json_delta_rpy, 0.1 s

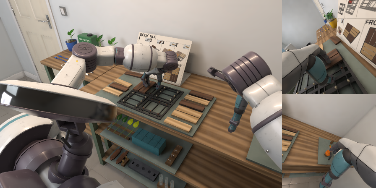R 644 -265 277, 0 0 -100, 97 -26 0, 119, tips 21 -14 152, 30 130 154, 6 130 155. L 859 354 50, -1 7 -100, 16 -98 -8, 50, tips 21 -23 153, 30 -93 155, 6 -93 154. Base. Camera 56 -382 753, 56 59 -57, 70 -72 -6

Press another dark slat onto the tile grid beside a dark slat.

{"left": {"position": {"x": -0.1, "y": -0.3, "z": 3.6}, "rotation": {"roll": -0.2, "pitch": 0.0, "yaw": 0.0}}}
